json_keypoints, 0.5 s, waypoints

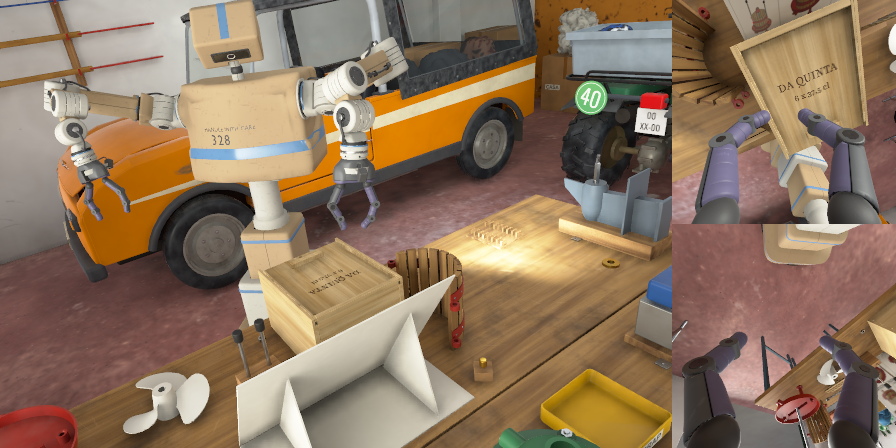R 375 -300 291, 6 21 -98, 1 98 21, 86, tips 0 -52 146, 0 51 146. L 470 416 282, 16 -9 -98, 44 -89 15, 32, tips 0 25 146, 0 -24 147. Base. Camera 1405 656 730, -87 -26 -42, -23 96 -14
{"right": {"points": [367.8, -325.0, 407.8, 374.1, -351.4, 279.5, 374.9, -248.1, 301.8], "thumb": [0.0, -51.8, 146.1], "index": [0.0, 50.5, 146.4]}, "left": {"points": [450.5, 427.0, 399.8, 481.1, 393.0, 285.9, 458.4, 439.1, 277.9], "thumb": [0.0, 24.6, 146.3], "index": [0.0, -24.0, 146.7]}, "base": [0.0, 0.0, 0.000]}

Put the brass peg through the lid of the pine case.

{"right": {"points": [367.7, -324.6, 407.9, 374.1, -351.3, 279.6, 374.8, -247.7, 301.8], "thumb": [0.0, -52.3, 145.6], "index": [0.0, 50.9, 146.3]}, "left": {"points": [441.3, 500.4, 390.5, 489.5, 479.0, 279.7, 444.4, 501.7, 267.8], "thumb": [0.0, 24.7, 146.3], "index": [0.0, -24.1, 146.7]}, "base": [-0.2, -0.1, 0.000]}
